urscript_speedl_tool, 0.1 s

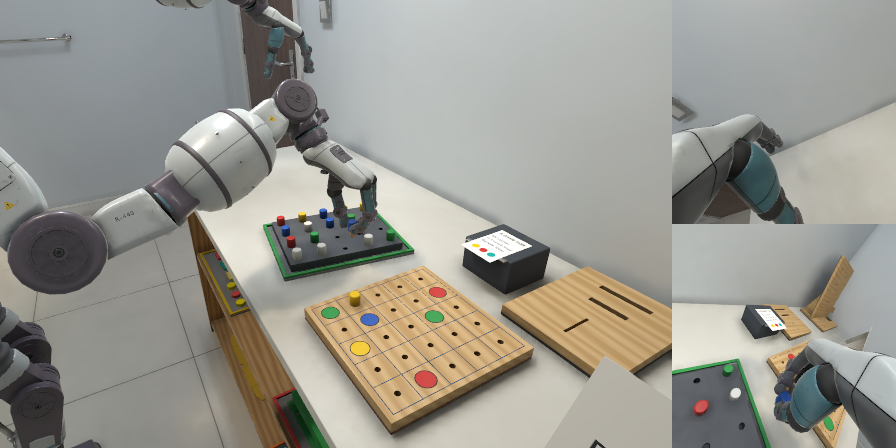R 20 396 762, 0 100 1, 84 1 -54, 9, tips 21 43 153, 34 73 155, 9 72 154. L -139 171 1278, 0 100 0, -77 0 -64, 119, tips 22 14 152, 30 -130 154, 6 -130 154. Camera 512, -1 47 88, 100 3 0

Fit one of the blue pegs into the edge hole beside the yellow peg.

speedl(in_tool([-0.131, 0.170, 0.001, -0.02, -0.03, 0.17]), a=5) # right
rq_move(255) # right
set_thumb([0.000, 0.000, 0.000]) # right
set_index([0.000, 0.000, 0.000]) # right
set_middle([0.000, 0.000, 0.000]) # right
speedl(in_tool([0.001, 0.000, 0.000, 0.00, 0.00, 0.00]), a=5) # left
rq_move(0) # left
set_thumb([0.000, 0.000, 0.000]) # left
set_index([0.000, 0.000, 0.000]) # left
set_middle([0.000, 0.000, 0.000]) # left
